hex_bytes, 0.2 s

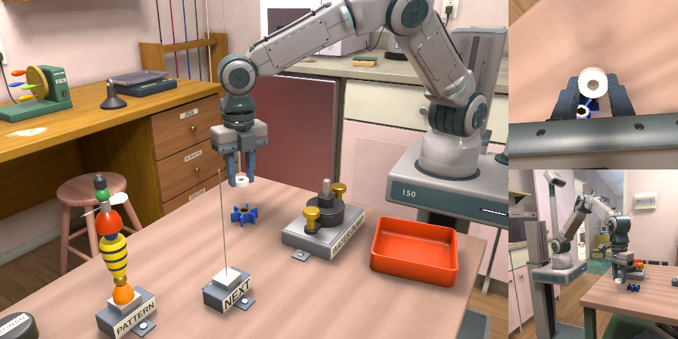R -40 376 786, -1 100 -1, 89 1 45, 32. Base. Camera 1395, -1 41 91, 100 3 0

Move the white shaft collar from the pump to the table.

89A7B495C7FD7FC911CDF800800800
